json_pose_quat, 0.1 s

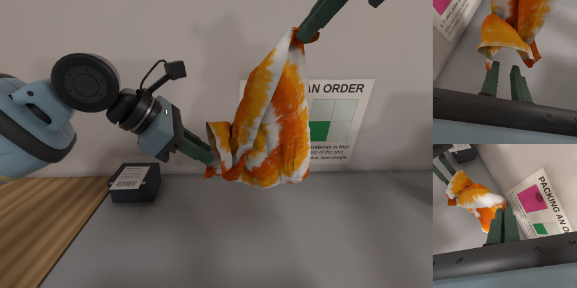R 575 -132 428, 65 33 -69, 76 -28 58, 2. L 580 22 225, 30 -69 -66, -95 -22 -21, 19. Base. Head 0 24. Camera 251 0 392, 91 0 -41, 0 -100 0
{"right": {"position": [0.575, -0.132, 0.428], "rotation": [0.090, 0.702, 0.593, 0.383], "gripper": 0.002}, "left": {"position": [0.580, 0.022, 0.225], "rotation": [0.176, 0.685, -0.600, 0.374], "gripper": 0.019}, "base": [0.000, 0.000, 0.000], "head": [0.000, 0.421]}

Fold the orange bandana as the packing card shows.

{"right": {"gripper": 0.004}, "left": {"position": [0.580, 0.022, 0.221], "rotation": [0.194, 0.680, -0.599, 0.375], "gripper": 0.026}}
